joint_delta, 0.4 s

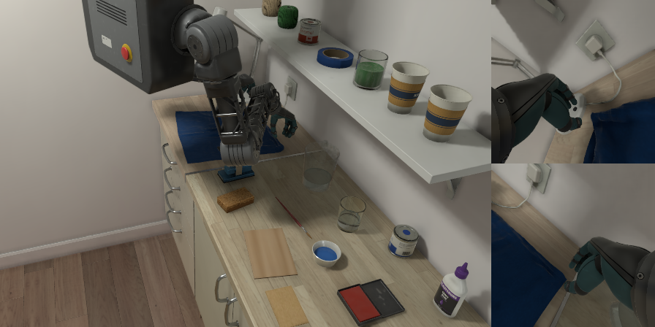R joints 7 13 -33 98 -13 -72 50, 501 -122 83, -1 0 -100, 97 -22 0, 30, tips 15 24 124, 21 69 125, 4 70 125, -12 70 122. L joints 23 22 -45 77 -26 -50 63, 635 205 79, 34 24 -91, -93 -5 -36, 29, tips 15 -25 124, 21 -69 125, 4 -69 125, -13 -70 121. Torso joints 583. Base. Camera -646 -1049 958, 59 57 -57, 72 -69 6

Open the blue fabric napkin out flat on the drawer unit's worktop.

R500500500499500501500501t500500500i500500500m500501500r500500500 L515502495490560515457504t500502500i500498500m500498500r500498500
